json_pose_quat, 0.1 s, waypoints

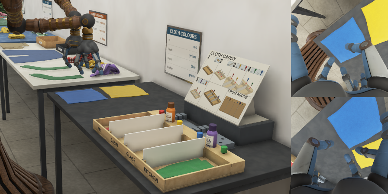R 499 -102 1007, 0 0 -100, 98 20 0, 55, tips 0 -37 179, 139 0 161, 0 37 179, -140 0 161. L 492 92 1006, 0 0 -100, 98 20 0, 55, tips 0 37 179, 140 0 160, 0 -37 179, -139 0 161. Base. Camera -262 -2190 1521, 46 84 -29, 88 -47 3
{"right": {"position": [0.499, -0.102, 1.007], "rotation": [0.002, -0.632, -0.775, 0.001], "gripper": 0.055, "thumb": [0.000, -0.037, 0.179], "index": [0.139, 0.000, 0.161], "middle": [0.000, 0.037, 0.179], "ring": [-0.140, 0.000, 0.161]}, "left": {"position": [0.492, 0.092, 1.006], "rotation": [0.000, 0.633, 0.774, -0.001], "gripper": 0.055, "thumb": [0.000, 0.037, 0.179], "index": [0.140, 0.000, 0.160], "middle": [0.000, -0.037, 0.179], "ring": [-0.139, 0.000, 0.161]}, "base": [0.000, 0.000, 0.000]}

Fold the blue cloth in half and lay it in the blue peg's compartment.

{"right": {"position": [0.499, -0.102, 0.997], "rotation": [0.003, -0.634, -0.773, 0.000], "index": [0.140, 0.000, 0.160], "ring": [-0.139, 0.000, 0.161]}, "left": {"position": [0.492, 0.092, 0.996], "rotation": [0.001, 0.633, 0.774, 0.001], "thumb": [0.000, 0.038, 0.179], "middle": [0.000, -0.036, 0.179], "ring": [-0.140, 0.000, 0.160]}}
